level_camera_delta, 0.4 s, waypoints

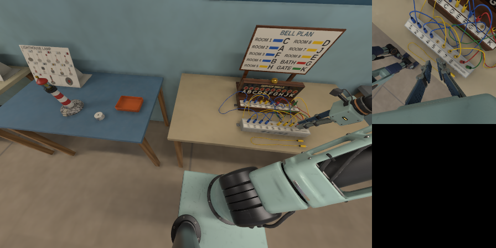R 578 514 333, -24 95 21, 67 0 74, 19. Base. Camera 686, 0 84 55, 100 0 0

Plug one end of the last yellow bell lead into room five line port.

R561499495478459462500 B500500500
